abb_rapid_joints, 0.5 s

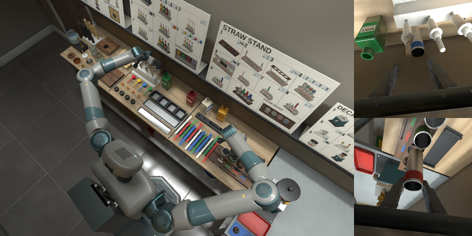R joints 118 35 -121 112 -97 95 -42, 615 -310 233, 22 -52 -82, 92 39 0, 47. L joints 92 72 -92 86 -104 57 -155, 724 604 193, 58 7 -81, -12 99 0, 74. Torso joints 664. Base. Camera 72 -335 1488, 30 34 -89, 73 -69 -2
T_ROB_R: MoveAbsJ [117.9,34.7,-120.9,111.8,-97.1,94.7,-41.6], vmax, fine, tool0;
T_ROB_R: g_MoveTo 47.2;
T_ROB_L: MoveAbsJ [92.1,71.8,-92.0,86.1,-104.1,56.6,-154.6], vmax, fine, tool0;
T_ROB_L: g_MoveTo 73.9;
Set_torso [664.1];
Set_base [0.0,0.0,0.0];

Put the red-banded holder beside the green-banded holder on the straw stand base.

T_ROB_R: MoveAbsJ [117.3,34.6,-120.9,112.3,-96.4,95.1,-39.9], vmax, fine, tool0;
T_ROB_R: g_MoveTo 37.3;
